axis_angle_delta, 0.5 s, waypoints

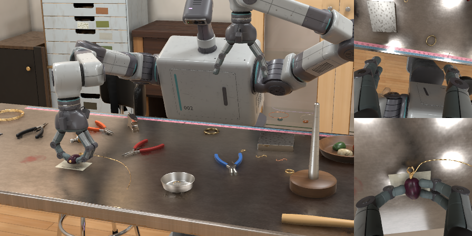R 819 -166 11, 5 5 -100, 3 100 5, 23, tips 0 -22 130, 12 18 131, -12 19 131. L 410 190 188, 0 0 -100, 10 -99 0, 126, tips 0 75 146, 12 -74 147, -12 -74 147. Camera 2113 618 617, -89 -33 -31, -34 94 -3

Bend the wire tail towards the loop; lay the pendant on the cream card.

right position: 0.0 0.0 -0.4; gripper: 0.9; thumb: 0.0 1.2 -0.5; index: 0.0 -1.0 -0.6; middle: 0.0 -1.1 -0.5
left position: 0.1 0.0 0.0; thumb: 0.0 0.0 0.0
